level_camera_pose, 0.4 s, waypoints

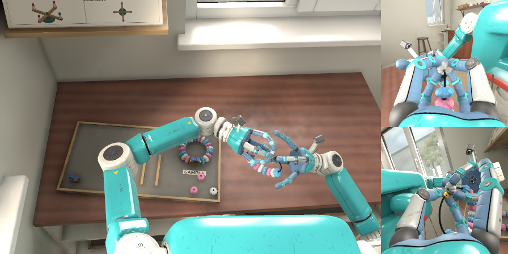R 285 855 491, -89 -42 -18, -46 81 37, 6, tips 0 -9 123, 76 0 122, 0 10 123, -76 0 122. L 263 846 502, 85 -3 -53, -40 -68 -61, 21, tips 0 17 122, 17 0 122, 0 -17 122, -17 0 122. Base. Camera 1080, 3 82 57, 100 -4 0
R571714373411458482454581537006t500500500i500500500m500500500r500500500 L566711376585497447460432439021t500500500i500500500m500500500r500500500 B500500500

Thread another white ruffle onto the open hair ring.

R571714373411458482454581537000t500507497i499500500m500491495r501500500 L565712376585497447460432439007t500498499i495501498m500505498r506501498
